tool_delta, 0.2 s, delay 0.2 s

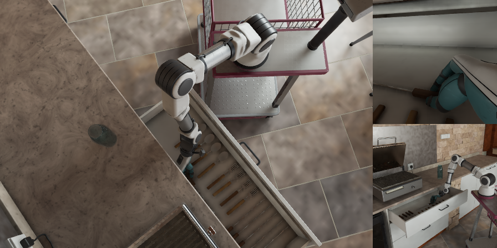R 19 1389 32, 36 79 -49, -81 1 -58, 4, tips 17 34 124, 17 60 125, 7 45 62, -10 43 56. Camera 2070, 1 98 20, 100 -1 0

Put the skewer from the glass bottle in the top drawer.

R500500500500500500506t500496500i501504500m500500500r500500500
